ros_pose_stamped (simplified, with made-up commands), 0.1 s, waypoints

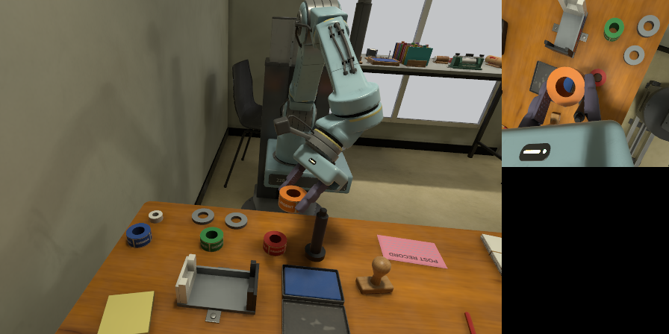R 663 -63 163, 31 -56 -77, -87 -50 1, 48. Camera 1127 -105 465, -87 -5 -49, -9 100 5
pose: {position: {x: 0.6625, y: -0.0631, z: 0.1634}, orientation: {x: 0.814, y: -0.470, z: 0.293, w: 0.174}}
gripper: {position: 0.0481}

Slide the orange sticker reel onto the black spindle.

pose: {position: {x: 0.6536, y: -0.0428, z: 0.1620}, orientation: {x: 0.812, y: -0.472, z: 0.295, w: 0.174}}
gripper: {position: 0.0385}
